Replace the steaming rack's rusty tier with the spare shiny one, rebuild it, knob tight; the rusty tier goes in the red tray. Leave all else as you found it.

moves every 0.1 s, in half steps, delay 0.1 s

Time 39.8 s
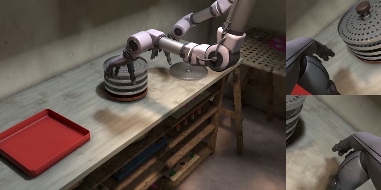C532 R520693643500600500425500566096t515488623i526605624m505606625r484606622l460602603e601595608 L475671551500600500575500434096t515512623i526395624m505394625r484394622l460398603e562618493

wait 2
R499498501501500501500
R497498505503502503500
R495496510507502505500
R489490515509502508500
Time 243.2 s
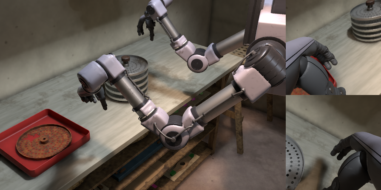C532 R499654630500600500443500582075t515502624i525592625m505592625r489540566l473538560e559664580 L456669499523596518556502417049t515485624i523421625m505422625r489460566l473463559e522669455

R452522452t500512500i500494500m500494500r500500498l500500498
R441526441t500502500i500498500m500498500r500501500l500499500
R435528437t500507500i500495500m500495500l500500499
R433528438t500496500i500501500m500501500r500500501l500500501
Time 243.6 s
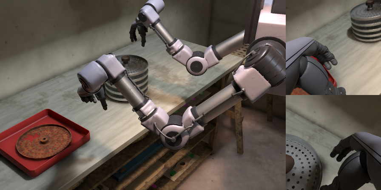C532 R488658619500600500443500582064t515508625i524587625m505587625r489540565l473537559e555663570 L456668499523596518556502417049t515485624i523421625m505422625r489460566l473463559e522669455

R440526444500500500500
R451520455
R463516465
R476512477
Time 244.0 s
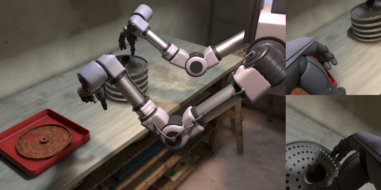C532 R476664607500600500443500582067t515506625i524588625m505588625r489540566l473537559e552659560 L456668499523596518556502417049t515485624i523421625m505422625r489460566l473463559e522669455

R489506487
hold
hold
hold
R500514500t500501500i500498500m500498500
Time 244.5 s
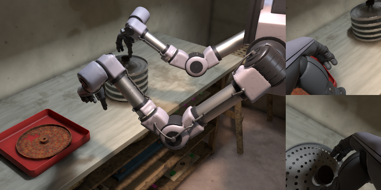C532 R474665604500600500443500582067t515505625i524588625m505588625r489540566l473537559e552658558 L456668499523596518556502417049t515485624i523421625m505422625r489460566l473463559e522669455

R500528500t500504500i500495500m500495501
R500532500t500508500i499492500m500492500
R500528500t500511500i499490500m500490500
R500518500t500511500i499489500m500489500
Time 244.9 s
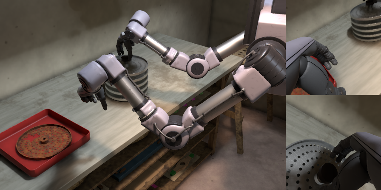C532 R474669604500600500443500582059t515509625i524583625m505583625r489540566l473537559e553660557 L456669499523596518556502417049t515485624i523421625m505422625r489460566l473463559e522669455

R500510500t500510500i499489500m500489500
R500504500t500510500i499489500m500489500
Rt500510500i500495500m500498500
Rt501508498i500496499m500496498r500500499l500500499
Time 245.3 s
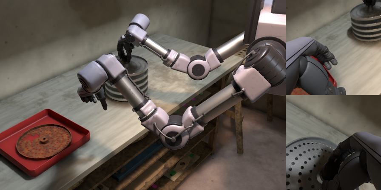C532 R474672604500600500443500582037t515520625i523571626m505572626r489540566l473537559e554662557 L456668499523596518556502417049t515485624i523421625m505422625r489460566l473463559e522669455

Rt502519495i499492497m500492496r500500497l500500498
Rt503527491i499486496m500486495l500500497
Rt501518495i499490497m500490497r500500497
Rt501517496i499491498r500500497l500500498
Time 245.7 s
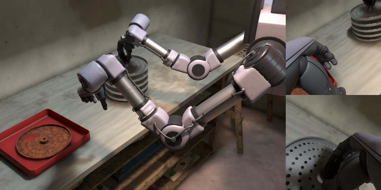C532 R474672604500600500443500582034t515522624i523571625m505572625r489540563l473537557e554662557 L456668499523596518556502417049t515485624i523421625m505422625r489460566l473463559e522669455

Rl500500498
Rr500500497l500500498
R501500502500504500500
R499500503500508500500r500501497l500501498
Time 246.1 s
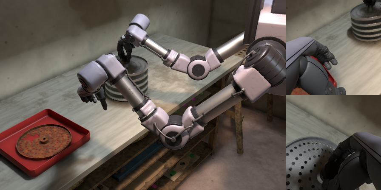C532 R474672604500600500443500582035t515521624i523571625m505572625r489540560l473537555e554662557 L456668499523596518556502417049t515485624i523421625m505422625r489460566l473463559e522669455

R500500500500512500500
R501500502500518500500t502521495i499490498m500490497r500501498l500501498
R501500502500524500500t503523493i499489497m500488496r500501498l500501498
R501500502500524500500t505526493i499488497m500487496
